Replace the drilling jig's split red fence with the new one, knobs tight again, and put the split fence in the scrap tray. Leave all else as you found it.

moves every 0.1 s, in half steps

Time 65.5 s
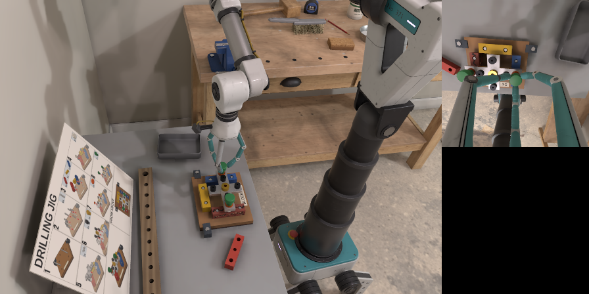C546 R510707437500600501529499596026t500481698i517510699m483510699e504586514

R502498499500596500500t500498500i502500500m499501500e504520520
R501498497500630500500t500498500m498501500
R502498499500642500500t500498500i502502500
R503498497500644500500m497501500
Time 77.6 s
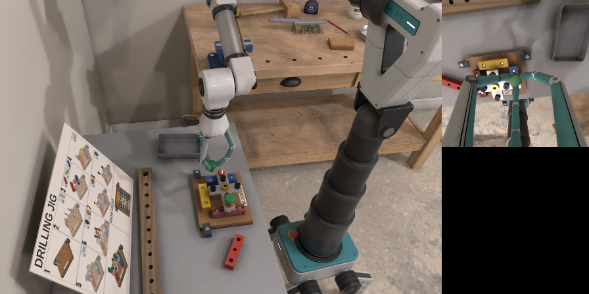C546 R499706436500600500551499586022t500483698i516508699m485509698e504586514

R392560496501610502500e498556480
R398564496501610502500i467485485e499554475
R409560497501604502500e499552471
R432554498499584503500e501548475
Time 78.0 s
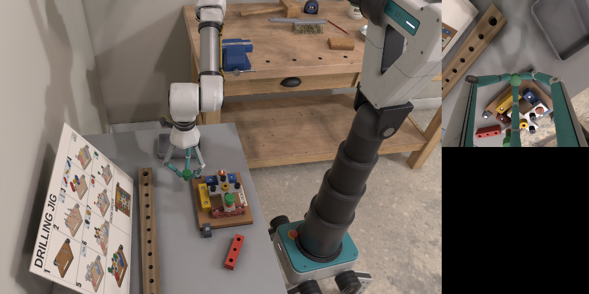C546 R481718436501600501593499536022t500483698i515509699m485509698e504596510

R451544498499560503500
R477534499499532503500t500518494i473485487m526486489
R491524499501514502500t500514496i479487491m521490492
R499512498m522490492
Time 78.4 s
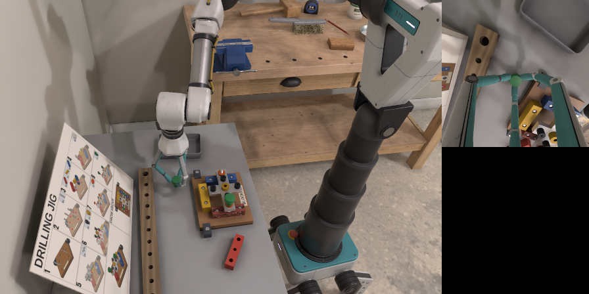C546 R474725436500600500600500509023t500483698i514510698m483508699e504602507

Ri479486491m523490491
R504500499
hold
hold
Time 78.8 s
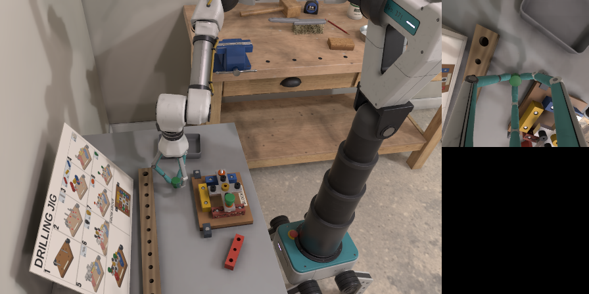C546 R474725436500600500600500509023t500482698i515510699m484508699e504602506

hold
hold
Ri479487491m522491492
R502500499
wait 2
Rt500512496i483489493m518493493
Rt500504499i494496498m506497498
Rt500499500i501500500m499500500
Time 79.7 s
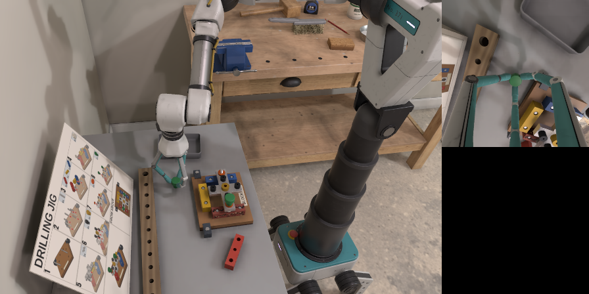C546 R474725436500600500600500509024t500482698i515510699m483509699e504602506

Rt500499500i501501500m499501500
Rt500498500i501501500m499501500
Rt500498500i502501500m499501500
Rt500496500i503502500m497502500
Rt500497500
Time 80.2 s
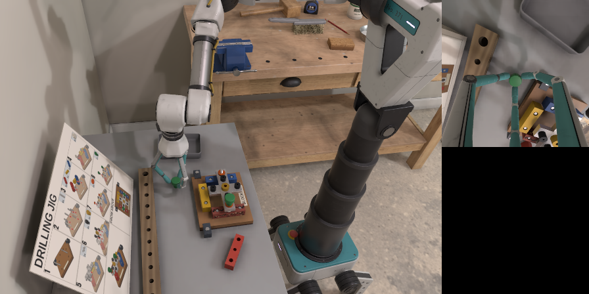C546 R474726436500600500600500509031t500478699i518512699m480510699e504602506

Rt500497500i503501500m498502500
Rt500498501
R504494499i502500501m499501501
R504484499t500499501
R504472499500502500500t500499500i502500500m499501500
